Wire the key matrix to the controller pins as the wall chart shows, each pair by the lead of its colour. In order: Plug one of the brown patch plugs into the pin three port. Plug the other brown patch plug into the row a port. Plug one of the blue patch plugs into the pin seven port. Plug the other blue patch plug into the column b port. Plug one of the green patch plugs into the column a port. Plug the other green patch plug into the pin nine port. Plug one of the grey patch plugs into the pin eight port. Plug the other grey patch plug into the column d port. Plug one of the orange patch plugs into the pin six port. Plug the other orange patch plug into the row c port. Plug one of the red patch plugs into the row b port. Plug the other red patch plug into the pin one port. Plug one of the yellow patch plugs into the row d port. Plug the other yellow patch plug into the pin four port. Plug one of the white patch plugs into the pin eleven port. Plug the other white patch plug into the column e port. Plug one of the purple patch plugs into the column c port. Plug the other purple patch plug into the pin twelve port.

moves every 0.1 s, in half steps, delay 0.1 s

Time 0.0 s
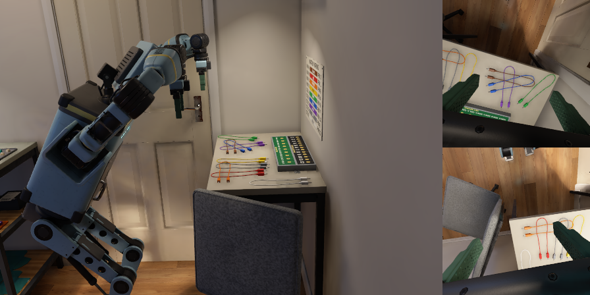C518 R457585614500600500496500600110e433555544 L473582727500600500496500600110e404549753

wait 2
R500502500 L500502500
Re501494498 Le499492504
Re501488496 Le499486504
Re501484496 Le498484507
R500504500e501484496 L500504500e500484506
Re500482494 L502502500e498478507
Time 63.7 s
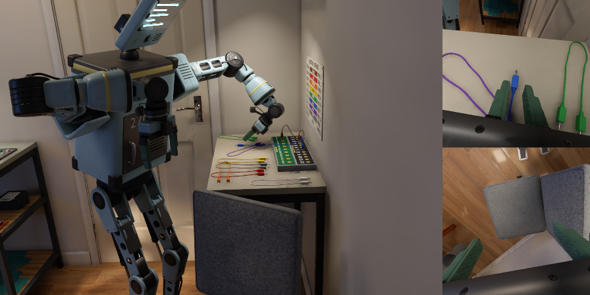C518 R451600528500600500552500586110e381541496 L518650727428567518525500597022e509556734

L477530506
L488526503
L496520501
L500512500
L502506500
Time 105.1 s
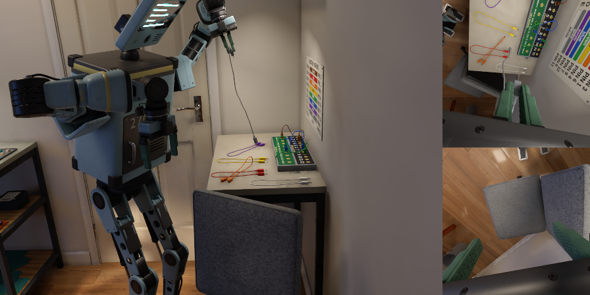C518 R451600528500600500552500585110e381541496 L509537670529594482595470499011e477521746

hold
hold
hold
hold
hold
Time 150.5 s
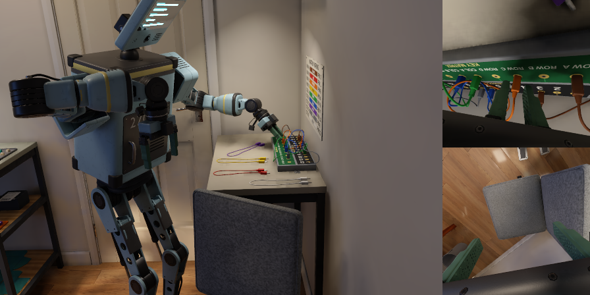C518 R452600528500600500552500586110e381541496 L564646710559571462553501585022e459602756

L478444479534536479500
L483452459543546475500
L486462446546552472500
L482470438546552472500
L479478433546550472500
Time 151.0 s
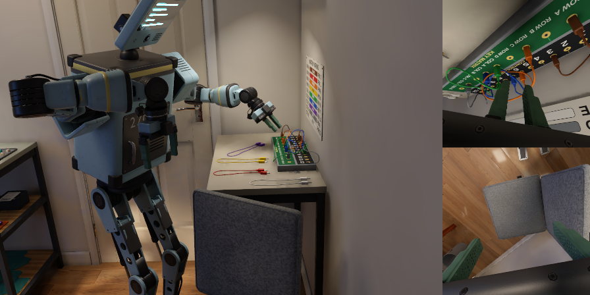C518 R451600528500600500552500585110e381541496 L559632702560572464576464554022e459595759

L478484429547550474500
L474488428547550474500
L471492427547550474500
L467498426546550476500
L465502426546550476500
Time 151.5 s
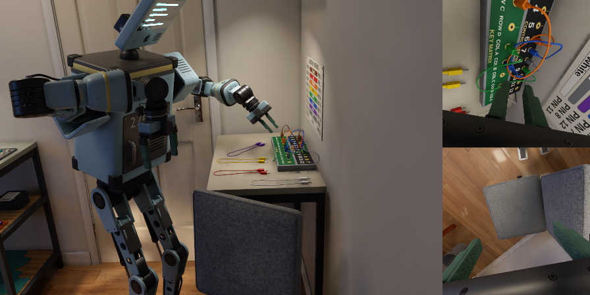C518 R451600528500600500552500586110e381541496 L553627683562572468574433492022e470585760

L463508427546550476500
L459510426547550476500
L457514426548548478500
L455518429546548478500e609404410
L454522431546550478500
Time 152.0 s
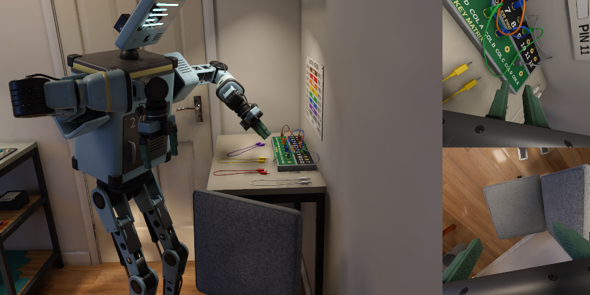C518 R451600528500600500552500586110e381541496 L542629662563572471540438433022e494564750

L451526430547550480500
L452530432547548480500
L453538436548548479500
L461542444545546480500e552492357
L472542454541542483500e533504378
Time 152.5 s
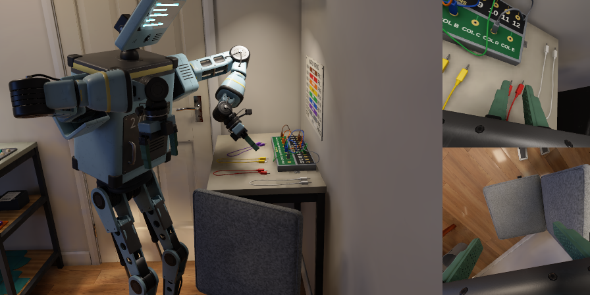C518 R451600528500600500552500586110e381542496 L530637644564572474490474404022e519549713

L486540469530532488500
L499536480518520491500
L504524491509510496500
hold
L500500500
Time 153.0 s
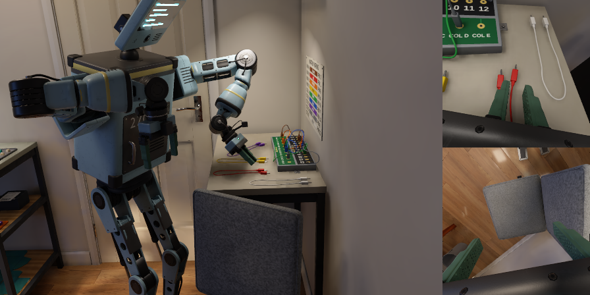C518 R451600528500600500552500586110e381542496 L527647636565572475464500407022e525551690

hold
hold
L513506495
L528514489
L535526485
L537536484500498500500
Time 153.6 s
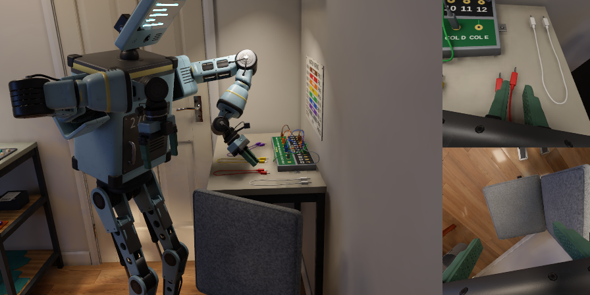C518 R451600528500600500552500585110e381542496 L530648635565572475464500407022e525552690

L526528489
hold
L502500500
hold
hold
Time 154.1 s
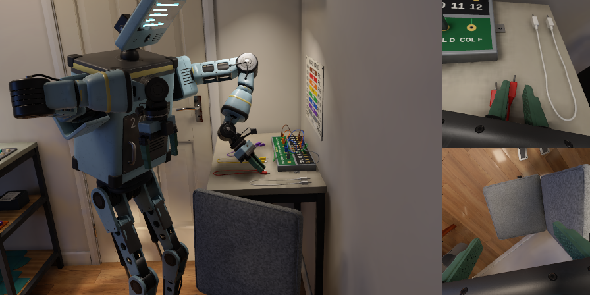C518 R451600528500600500552500586110e381542496 L535654632565572475465500406022e525555687

L500504502
L500508502
L500512500
L500512500
L500510500e501498487
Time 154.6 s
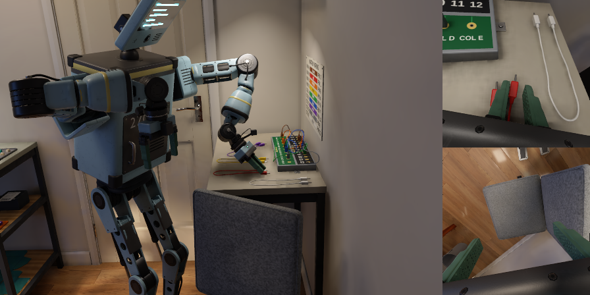C518 R451600528500600500552500585110e381542496 L535655633565572475465500406022e525556687

L500508500e500496484
L500508498e500498485
L500508500e501496487
L500500500500500500478e500500500
hold
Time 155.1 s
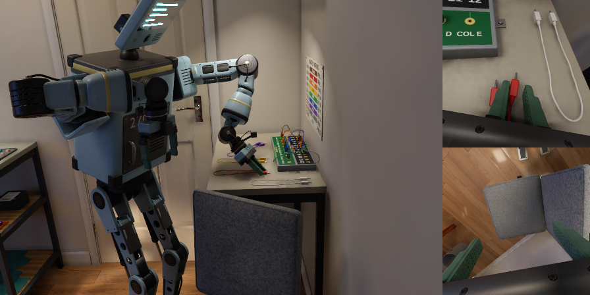C518 R451600528500600500552500586110e381542496 L535657633565572475465500406022e525556684

hold
hold
hold
hold
L500480502498498500500e500492523
L502456508495494503500e496484550
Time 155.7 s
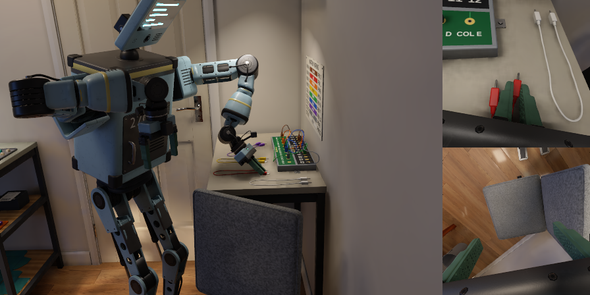C518 R451600528500600500552500585110e381542496 L535657633565572475465500406011e525556684

L509442518483478506500e494476574
L512436532470462512500e487472580
L518434545460450514500e478472594
L522436556456444515500e469478607
L527440565454444516500e456494618
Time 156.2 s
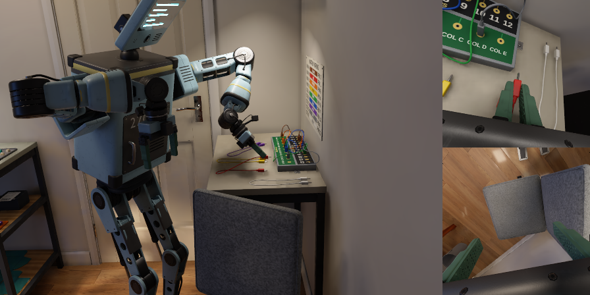C518 R451600528500600500552500586110e381542496 L538640641566572478497473404011e522550704

L526450570454444516500
L526454572454442514500
L529460575453442512500
L530466577453442512500
L530470577453442512500
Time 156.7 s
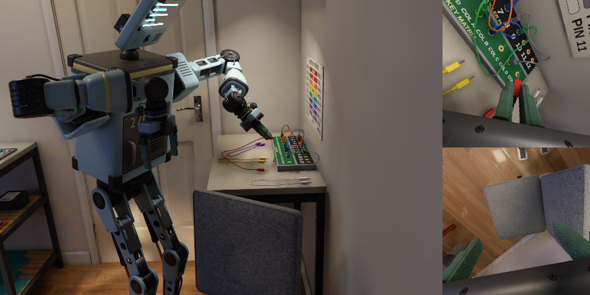C518 R451600528500600500552500586110e381542496 L545627661567572482549439438011e506554737

L530474579453442512500
L530478579451442510500
L530484579451442510500e419574545
L531490581453442510500
L531496581452440508500
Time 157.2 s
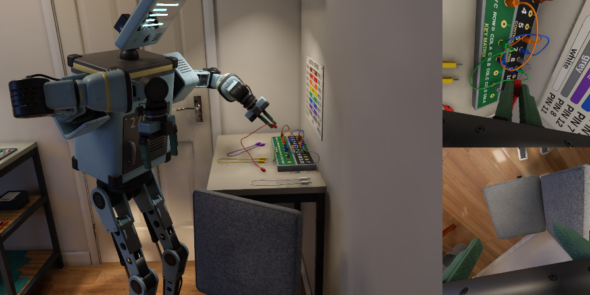C518 R451600528500600500552500585110e381542496 L553621682568572487573432505011e482575757

L530498577450440506500
L527504576450442506500
L527510576450442506500
L529518573450442506500
L528522569450442505500
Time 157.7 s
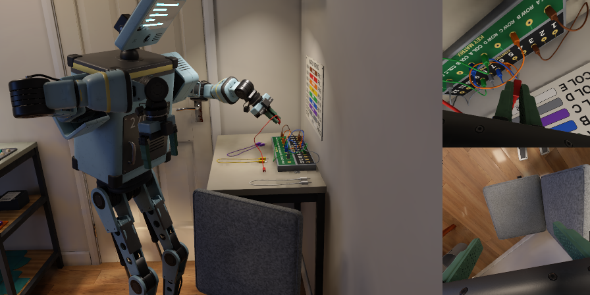C518 R451600528500600500552500585110e381542496 L561622704570571492554456572011e466592759

L524532564452440504500e477550483
L521542557452442504500e478552479
L515552542459452502500e479554474
L509562527469464500500e481550474
L505560513484480500500
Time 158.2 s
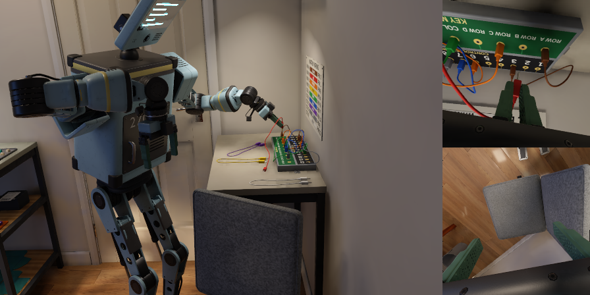C518 R451600528500600500552500586110e381541496 L566634718570571497509496599011e459606753

L501550504
L500526500
L498510500
hold
hold
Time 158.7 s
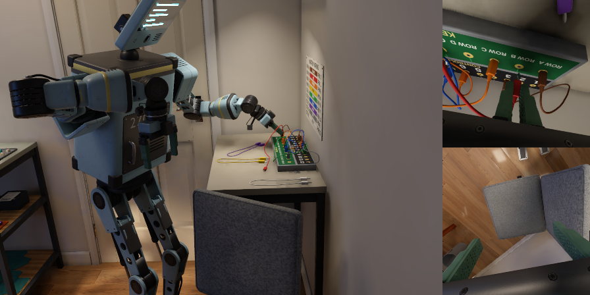C518 R451600528500600500552500586110e381542496 L566643720571571498503500600011e457612750

L501504498
L501508498
L500510498
L500510500
L500512500
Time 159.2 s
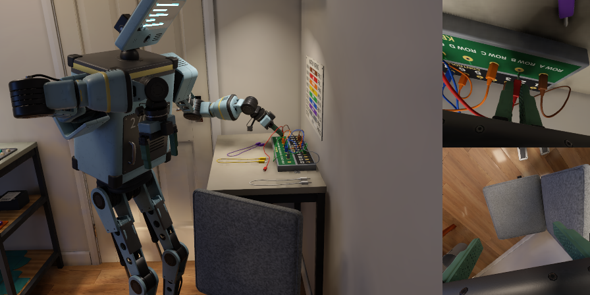C518 R451600528500600500552500585110e381542496 L566645719571571498504500600011e457612750

L500512500
L500510500
L500510500
hold
hold
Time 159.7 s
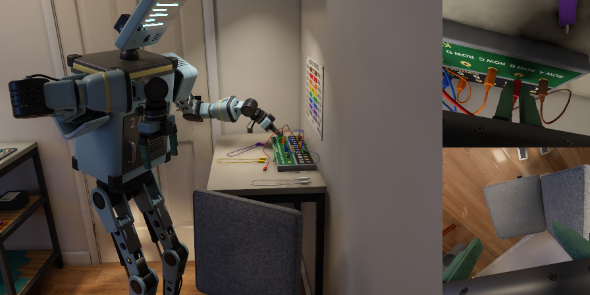C518 R451600528500600500552500586110e381542496 L566647719571570498504500600011e456613749

hold
L500514502
L500522502499500502500
L500526502499500504500
L500530502501500506500
L501536504502500508500
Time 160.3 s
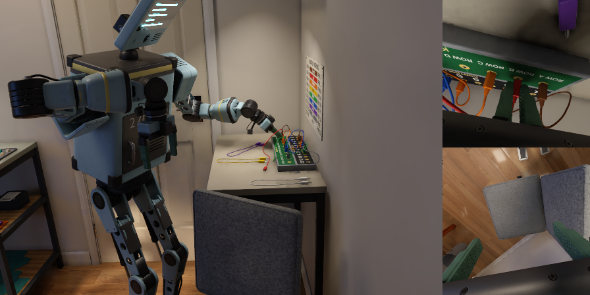C518 R451600528500600500552500586110e381542496 L566649719571570497504500600011e456614749

L501536504500500508500
L501538504
L501536504
L500528502
L500518502499498504500
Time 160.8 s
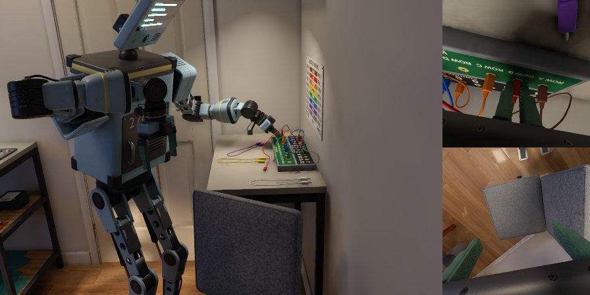C518 R451600528500600500552500586110e381542496 L566649719571570497504500600011e456614749

L500508502
L500498500500500502500
hold
L502496500
hold
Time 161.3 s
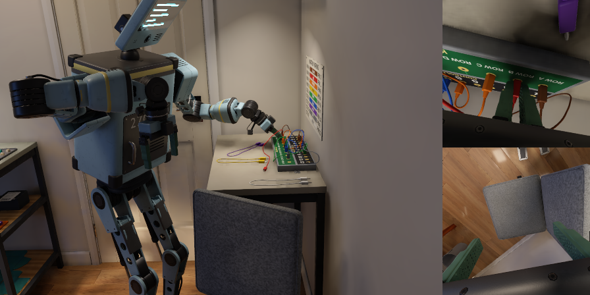C518 R452600528500600500552500585110e381542496 L566649719570571497504500600011e456614749

hold
L500500500500500500500
hold
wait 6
L500500500500500500511
hold
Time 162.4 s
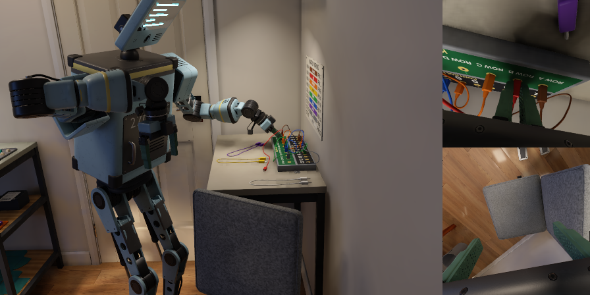C518 R451600528500600500552500585110e381542496 L566649719570571497504500600011e457614749

hold
hold
hold
L492488500
L480470501500500498500
L466448494492498502500
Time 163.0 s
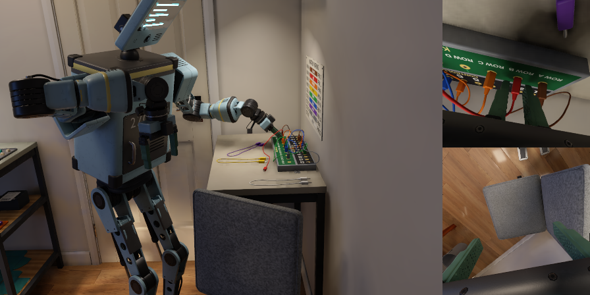C518 R452600528500600500552500586110e381542496 L565647719570571497504500600022e456614749

L455430485482494509500
L455422468468488520500
L458424449452482531500
L464434433446478538500
L470448423445476545500e562486493
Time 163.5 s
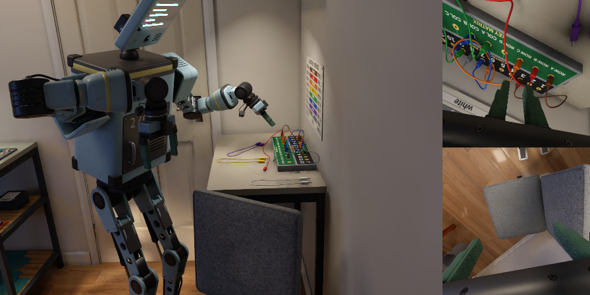C518 R451600528500600500552500585110e381542496 L554628711559579482490529595022e455611751

L477464417447474551500e566484492
L480480414450474554500e564486486
L482496414455472557500
L484506413459472560500
L484522413464472561500
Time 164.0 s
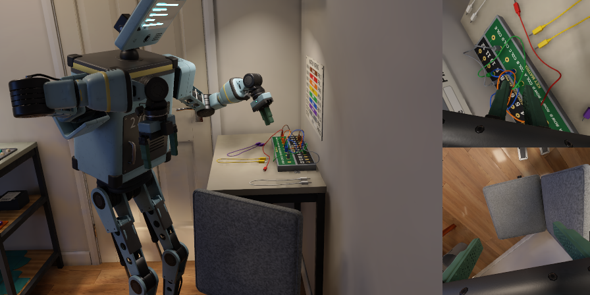C518 R451600528500600500552500586110e381541496 L548622687526585454447553566022e472608748

L486534413468474562500
L485548415473476565500
L483560418477476564500
L483568426484480558500
L483570434488484550500e514546443
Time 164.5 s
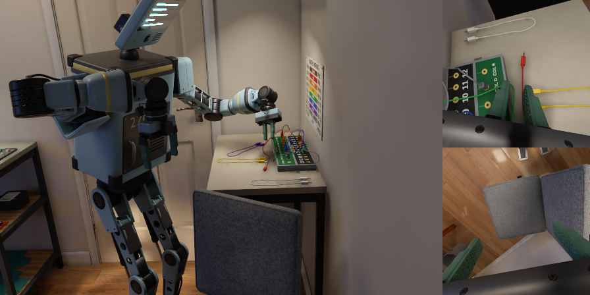C518 R452600528500600500552500586110e381541496 L544634664491575434410522538022e484612738

L485562448493490537500
L488552462495494522500
L495530479499496511500
L496514493
hold
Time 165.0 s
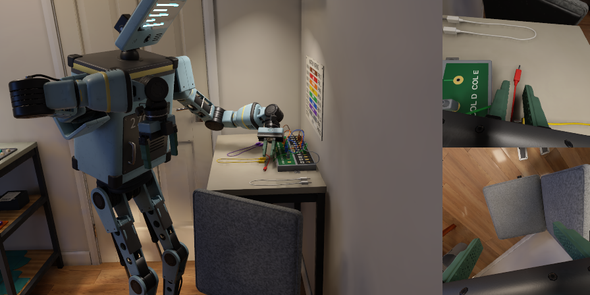C518 R451600528500600500552500586110e381542496 L541647653477567429405499530022e486620727

hold
L500500498
L494508483500504500500
L488516468500506500500
L484524463500506500500
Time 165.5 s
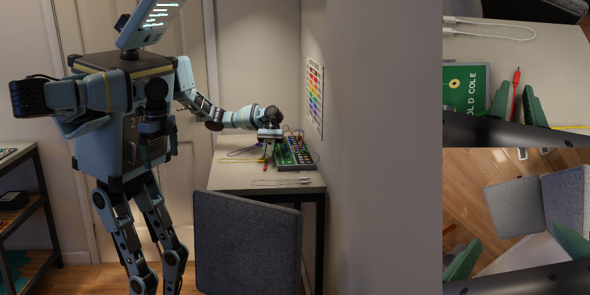C518 R451600528500600500552500585110e381542496 L540649650476567430405500532022e486621726

L484530463500506500500
L489530474500504500500
L494528485
L497522495500502500500
L500516500
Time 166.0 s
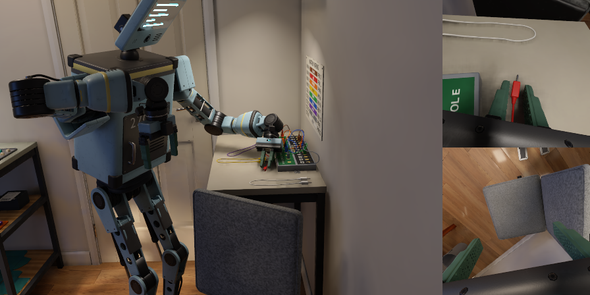C518 R451600528500600500552500586110e381542496 L537656643473567431407499536022e486625721

L500508500
L500506500
L500506500500500500478
hold
hold
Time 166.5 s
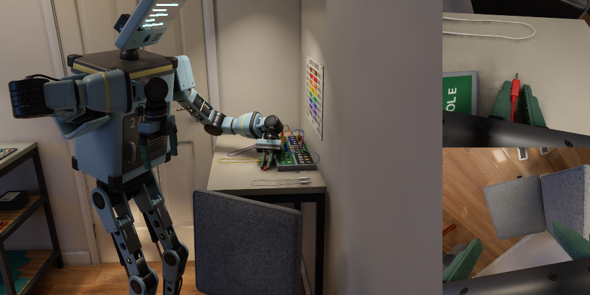C518 R451600528500600500552500586110e381542496 L537657643472566431407499537012e486625720

hold
hold
hold
L502486500501498498500
L503460503501500496500
L504430517502504483500
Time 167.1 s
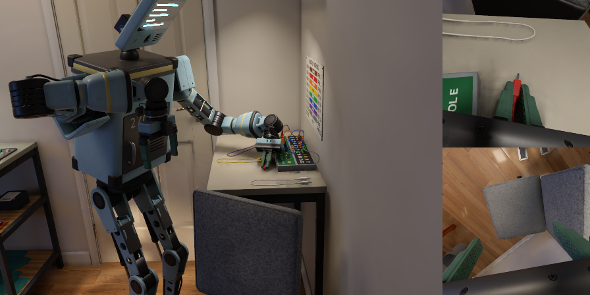C518 R452600528500600500552500585110e381542496 L537655643473567431407500536011e486625721

L505412536505508470500
L510406555508512459500
L517406568509516454500
L526414578513518453500
L532422587515518453500e494448551
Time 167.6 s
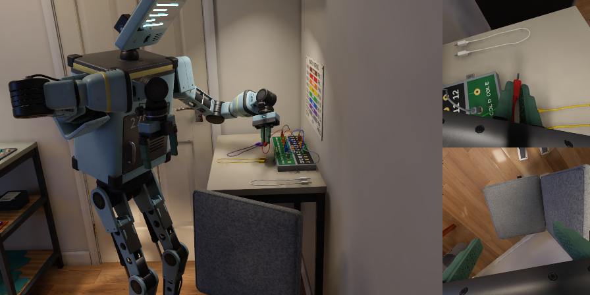C518 R451600528500600500552500586110e381542496 L540631657492578438416528546011e486614734

L538434592517520452500e490456544
L543444596521520453500e487460538
L550456599525520452500
L557466601528522454500
L561482602530522457500
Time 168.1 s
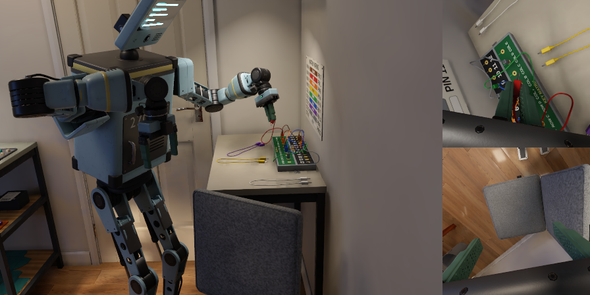C518 R451600528500600500552500585110e381541496 L552615683519586453446549568011e483602745

L565490601530522457500
L566502599533522459500
L568514598537520460500
L571528593540520463500
L572542589541520465500
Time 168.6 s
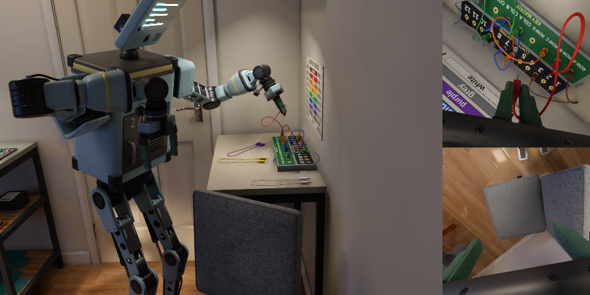C518 R451600528500600500552500586110e381541496 L570615711545585474481538591011e479599750

L571556583541518467500
L564570573542516469500
L548582552537514476500e489514499
L533588533527510483500e491516496
L516578515514506490500
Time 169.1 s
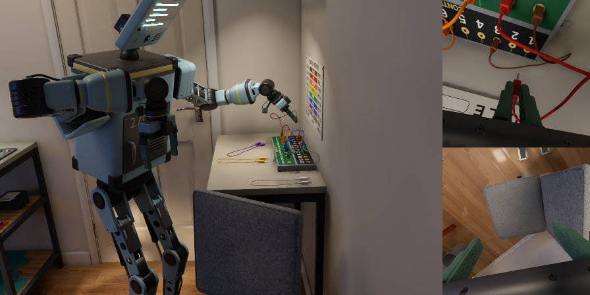C518 R451600528500600500552500586110e381542496 L586632730564577495502504600011e477601750

L505560503
L500534498
hold
L500502498
hold
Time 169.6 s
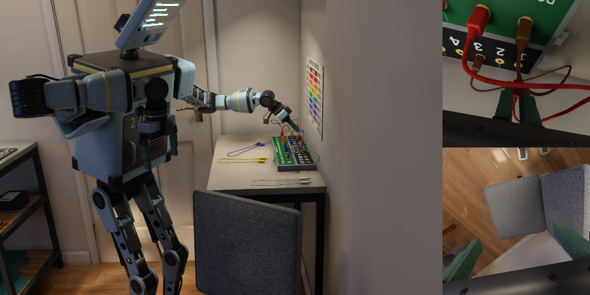C518 R451600528500600500552500585110e381542496 L587643731566575497504500600011e475604749

hold
hold
hold
hold
hold
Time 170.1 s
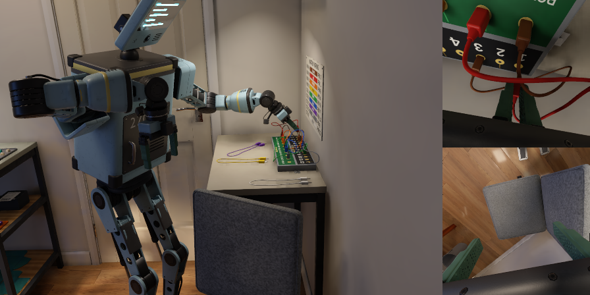C518 R451600528500600500552500585110e381542496 L587643731566575497504500600011e475604749

hold
hold
hold
hold
hold
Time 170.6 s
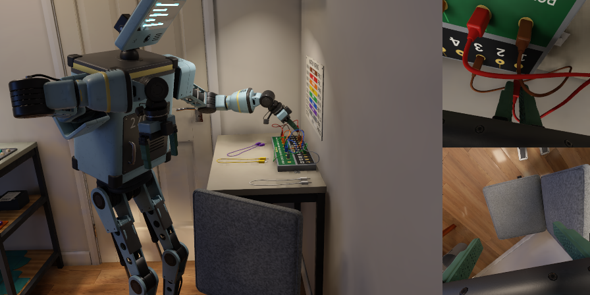C518 R451600528500600500552500586110e381542496 L587643731566575497504500600011e475604749

hold
hold
hold
hold
hold
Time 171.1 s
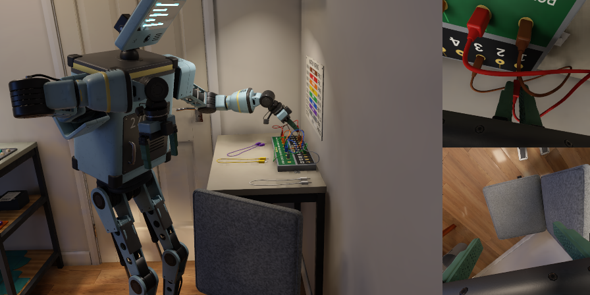C518 R451600528500600500552500586110e381542496 L587643731566575497504500600011e475604749

hold
hold
hold
hold
hold
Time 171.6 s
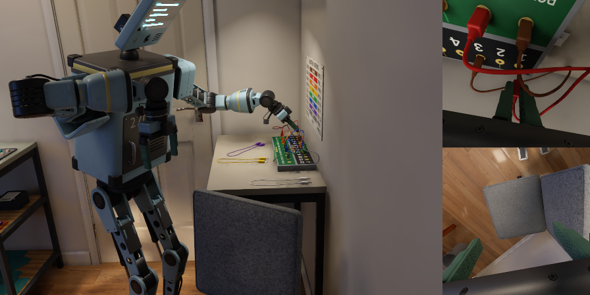C518 R451600528500600500552500586110e381542496 L587643731566575497504500600011e475604749

hold
hold
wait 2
L498506499
L497510497
L497514497
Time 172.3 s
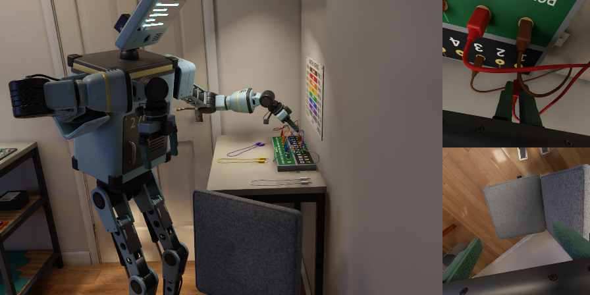C518 R451600528500600500552500586110e381542496 L587643731566575497504500600011e475605749

L500514498
L500512500
L500510500
L500512500
L500512500
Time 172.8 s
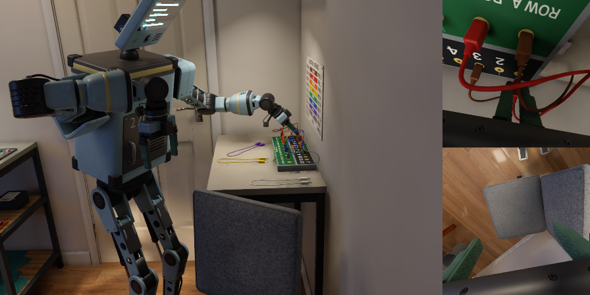C518 R451600528500600500552500586110e381542496 L586647731566575497504500600011e475606748

hold
hold
hold
hold
L500512502500500502500
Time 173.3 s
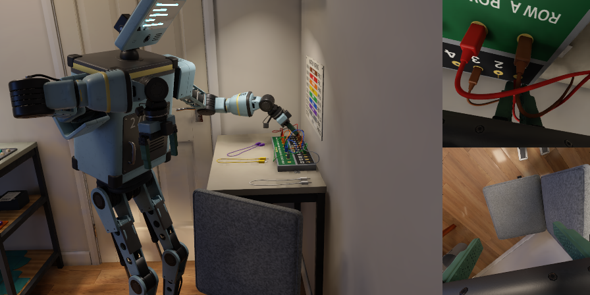C518 R451600528500600500552500585110e381542496 L586648731566575497504500600011e475607748

L500520502
L500524502501498504500
L500530502501498506500
L501534504500500506500
L499538504500500508500
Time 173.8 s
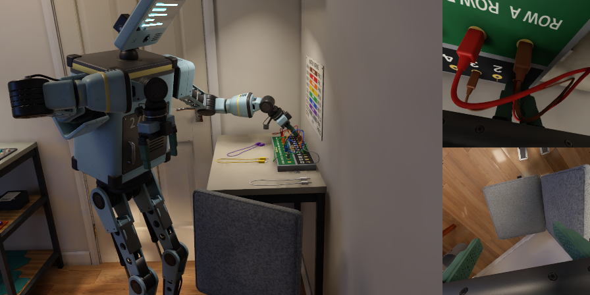C518 R451600528500600500552500586110e381542496 L586650731566575498504500600011e475607747

hold
hold
L499530502500500506500
L500520502501500504500
L500510502501500504500
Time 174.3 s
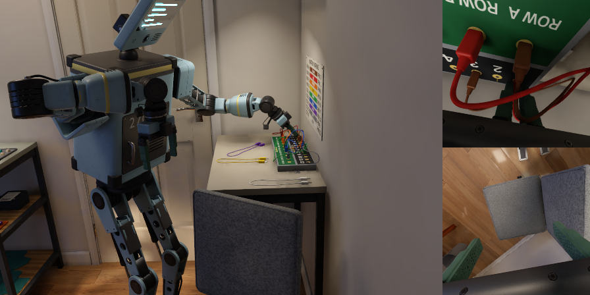C518 R451600528500600500552500586110e381542496 L586650731566575497504500600011e475607747

L500500502500500502500
L500498500
hold
hold
hold
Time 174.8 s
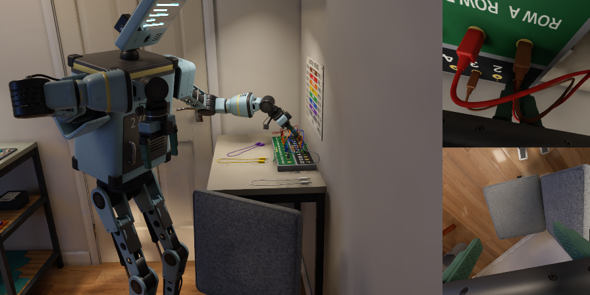C518 R451600528500600500552500585110e381542496 L586650731566575497504500600011e475607747

L500498502500500500511
hold
hold
hold
L498500499
L487484499
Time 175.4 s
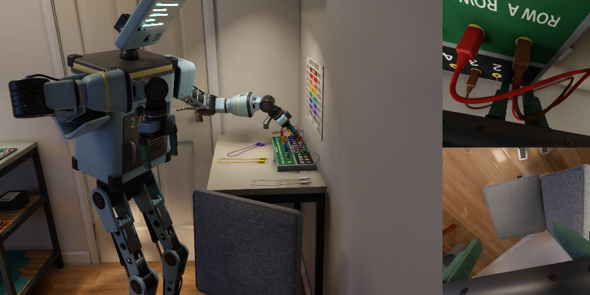C518 R451600528500600500552500585110e381542496 L586649731566575497504500600022e475607747

L477464500502502500500
L471448493514516499500
L468442481527532499500
L469446469539544498500
L471454460547554498500
